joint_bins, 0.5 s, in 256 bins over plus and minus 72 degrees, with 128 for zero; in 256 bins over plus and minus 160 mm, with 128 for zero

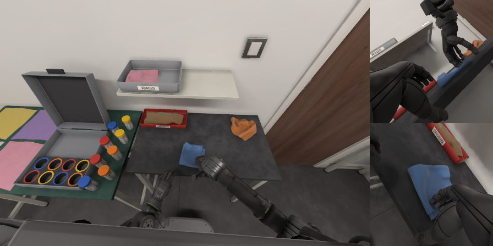R joints 8 24 -49 106 5 -68 33, 386 -57 20, -12 -5 -99, 93 34 -13, 59, tips 13 3 105, 18 75 105, 3 75 105, -11 76 102, -23 74 92. L joints -21 28 -44 95 55 35 -42, 325 78 20, 69 -28 -67, -62 25 -74, 59, tips 13 -3 105, 18 -75 105, 3 -75 105, -11 -76 102, -23 -78 91. Torso joints 845. Base. Camera 127 5 710, 63 4 -78, 6 -100 0

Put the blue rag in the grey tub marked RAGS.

109 139 131 133 104 166 137 190 128 128 128 128 128 128 128 129 127 128 128 128 128 128 128 128 128 128 128 128 128 128 187 128 128 128 128 128 128 128 128 128 128 128 128 128 128 128 128 128 128 128
